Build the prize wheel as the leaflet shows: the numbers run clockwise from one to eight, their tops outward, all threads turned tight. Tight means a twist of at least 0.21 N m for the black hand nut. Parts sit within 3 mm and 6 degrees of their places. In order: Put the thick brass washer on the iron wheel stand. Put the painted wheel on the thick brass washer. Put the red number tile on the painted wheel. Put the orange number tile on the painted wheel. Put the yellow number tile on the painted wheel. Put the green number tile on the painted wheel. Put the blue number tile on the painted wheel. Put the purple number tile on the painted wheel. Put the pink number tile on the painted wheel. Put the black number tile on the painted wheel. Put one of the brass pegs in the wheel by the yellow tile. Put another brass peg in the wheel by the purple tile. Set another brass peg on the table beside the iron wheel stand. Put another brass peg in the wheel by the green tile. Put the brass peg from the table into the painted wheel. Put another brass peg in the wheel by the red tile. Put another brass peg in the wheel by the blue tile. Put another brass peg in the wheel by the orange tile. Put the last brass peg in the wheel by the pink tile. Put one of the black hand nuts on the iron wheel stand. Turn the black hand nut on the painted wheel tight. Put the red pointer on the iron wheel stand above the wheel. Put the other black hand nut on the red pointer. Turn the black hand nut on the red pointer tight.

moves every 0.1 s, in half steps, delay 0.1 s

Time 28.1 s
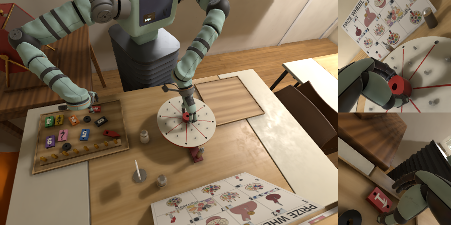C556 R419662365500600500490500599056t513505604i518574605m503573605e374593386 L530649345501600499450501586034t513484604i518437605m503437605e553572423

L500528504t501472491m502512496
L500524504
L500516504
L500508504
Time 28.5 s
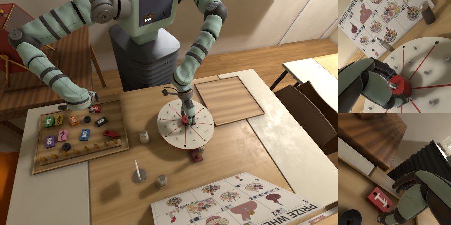C556 R419662365500600500490500599056t513505604i518574605m503573605e374593386 L530655345501600499450501586034t513484604i518437605m504437605e551576423

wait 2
L500506504t500478494i499514497m500509497
Lt500492499i500505499m500503499
Lt500501500i500499500m500499500
Li500499500
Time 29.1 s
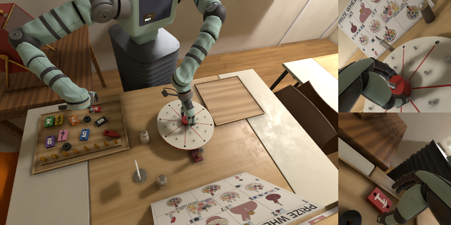C556 R419662365500600500490500599056t513505604i518574605m503573605e374593386 L530656345501600499450501586035t513484604i518436605m503437605e551577423

Lt500502500i500499500m501499500
Lt500502500i500498500m500498500
Lt500507500i499495500m500495500
L501500502t500511500i499488500m500488500
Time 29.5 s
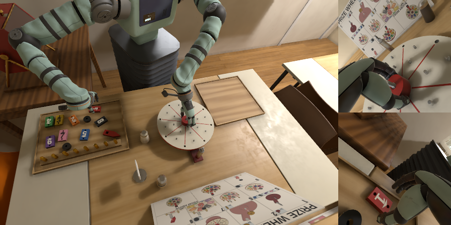C556 R419662365500600500490500599056t513505604i518574605m503573605e374593386 L530657345501600499450501586040t513486604i519434605m504434605e551577423

Lm500491500
Lt500505500i500495500m500495500
Li500501500
Lm500501500
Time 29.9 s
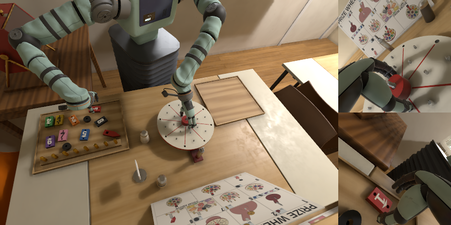C556 R419662365500600500490500599056t513505604i518574605m503573605e374593386 L530656345501600499449501586060t513496605i518424605m504425605e551577423

L499498503i500502500
L499486503
L501472502
L501462502
L499458503
